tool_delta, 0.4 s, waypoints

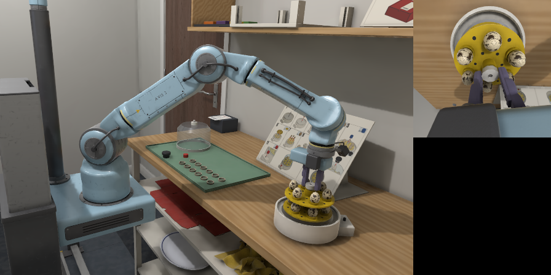R 309 375 815, 0 100 1, -68 0 73, 27. Base. Camera 514, 1 30 96, 100 -4 0

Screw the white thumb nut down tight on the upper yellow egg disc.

R512506501500501607491 B500500500
